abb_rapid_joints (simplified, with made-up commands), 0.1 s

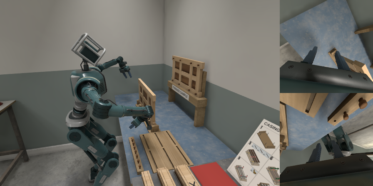R joints 86 77 -105 102 129 -83 56, 320 -306 112, -40 57 -72, -69 -70 -17, 35. L joints 87 86 -64 122 84 -94 79, 407 402 294, 40 10 -91, 66 -72 21, 59. Torso joints 335. Base. Camera 175 -1278 692, 19 92 -33, 98 -22 -3
T_ROB_R: MoveAbsJ [86.1,77.3,-105.3,101.5,128.6,-83.2,56.0], v10, fine, tool0;
T_ROB_R: g_MoveTo 35.4;
T_ROB_L: MoveAbsJ [87.2,85.9,-63.7,121.6,83.6,-94.2,78.6], v10, fine, tool0;
T_ROB_L: g_MoveTo 58.8;
Set_torso [334.7];
Set_base [0.0,0.0,0.0];

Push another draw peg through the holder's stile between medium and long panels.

T_ROB_R: MoveAbsJ [84.8,77.4,-105.5,91.9,129.9,-94.6,52.7], v400, fine, tool0;
